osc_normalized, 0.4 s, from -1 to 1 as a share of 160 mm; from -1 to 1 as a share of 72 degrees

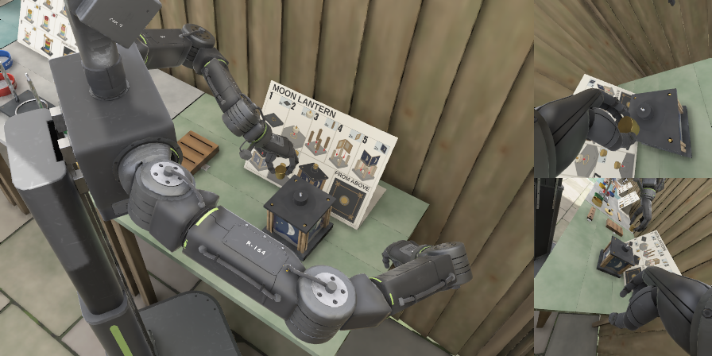R 503 -362 1054, 0 0 -100, -3 100 0, 18, tips 12 17 105, 13 61 105, 5 36 62, -8 33 55, -18 33 50. L 409 14 1048, 0 0 -100, -93 36 0, 23, tips 13 -21 104, 20 -56 105, 5 -57 105, -8 -34 48, -18 -34 44. Base. Camera 18 -743 2020, 27 59 -76, 91 -41 1

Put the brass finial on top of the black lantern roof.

[0.003, -0.003, -0.003, 0.000, 0.000, 0.000, 0.54, 0.000, 0.000, 0.000, 0.000, 0.000, 0.000, 0.000, 0.000, 0.000, 0.000, 0.000, 0.000, 0.000, 0.000, 0.000, 0.215, -0.196, -0.167, 0.006, -0.004, 0.189, 0.79, 0.000, 0.000, 0.000, 0.000, 0.000, 0.000, 0.000, 0.000, 0.000, 0.000, 0.000, 0.000, 0.000, 0.000, 0.000, 0.000, 0.000, 0.000]
